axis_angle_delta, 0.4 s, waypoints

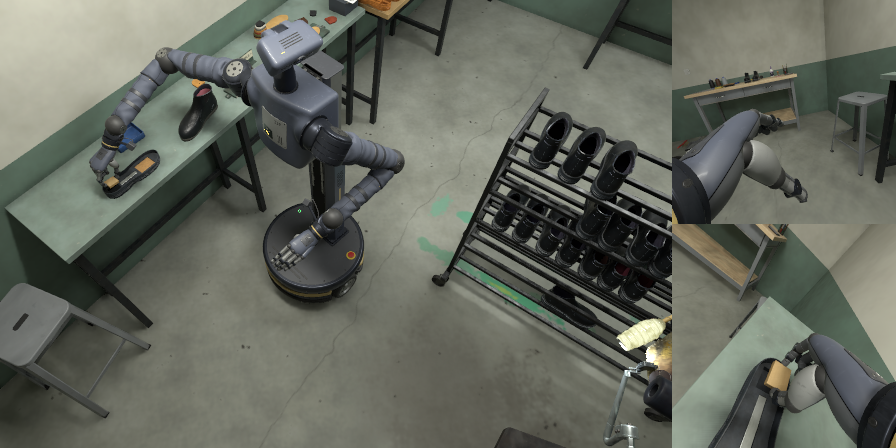R 598 -458 922, 14 2 -99, 98 13 14, 24, tips 15 20 124, 15 73 125, 6 45 65, -10 42 58, -21 41 52. L 329 229 868, 51 -40 -76, -86 -26 -44, 96, tips 15 12 123, 21 -106 124, 4 -106 125, -13 -107 122, -28 -104 102. Base. Camera 727 903 2283, -37 -38 -85, -70 71 -1

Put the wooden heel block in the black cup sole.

right position: 0.2 0.0 -1.9; rotation: 0.98 0.19 0.01 0.7; gripper: 0.8; thumb: 0.0 0.7 -0.1; index: 0.1 -0.7 -0.1; middle: 0.0 0.0 0.0; ring: 0.0 0.0 0.0; little: 0.1 -0.1 0.0
left position: 0.0 0.0 0.0
base: 0.0 0.0 0.0
